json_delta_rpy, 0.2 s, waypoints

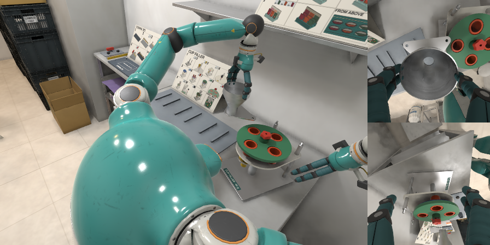R 470 -162 251, 4 43 -90, -99 12 1, 126, tips 0 -75 146, 12 74 147, -12 74 147. L 450 218 353, -1 1 -100, -24 -97 0, 103, tips 0 61 146, 12 -58 147, -12 -59 147. Base. Camera -113 -316 748, 40 68 -62, 88 -48 4

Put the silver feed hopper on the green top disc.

{"right": {"position": {"x": -0.1, "y": 0.1, "z": -0.8}, "thumb": {"thumb_x": 0.0, "thumb_y": 0.1, "thumb_z": 0.0}, "index": {"index_x": 0.0, "index_y": -0.8, "index_z": -0.1}, "middle": {"middle_x": 0.0, "middle_y": -0.1, "middle_z": 0.1}}, "left": {"position": {"x": 20.7, "y": -47.3, "z": 11.5}, "rotation": {"roll": -0.1, "pitch": -0.2, "yaw": -0.4}, "grip": 0.70, "thumb": {"thumb_x": 0.0, "thumb_y": -39.2, "thumb_z": -2.5}, "index": {"index_x": 0.0, "index_y": 31.1, "index_z": -0.9}, "middle": {"middle_x": 0.0, "middle_y": 33.1, "middle_z": -0.9}}, "base": {"forward": -0.1, "left": 0.2, "turn_left": 0.0}}
